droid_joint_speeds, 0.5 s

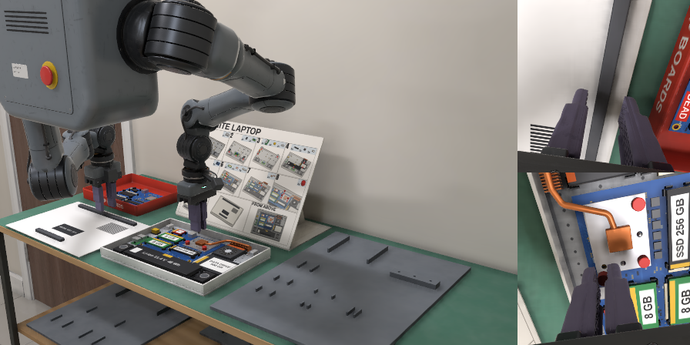R joints 68 -5 -107 76 -70 -17 79, 369 78 58, 0 0 -100, -100 -4 0, 10. L joints 0 -7 44 102 -39 -99 -95, 345 433 43, 0 1 -100, 100 0 0, 32. Torso joints 532. Base. Camera -691 -1025 671, 73 62 -30, 64 -77 -2

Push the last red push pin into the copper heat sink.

[-0.02, -0.02, -0.04, -0.05, 0.04, 0.01, -0.03, 1.00, 0.00, 0.00, 0.00, 0.00, 0.00, 0.00, 0.00, 0.66, -0.001, 0.000, 0.000, 0.000]
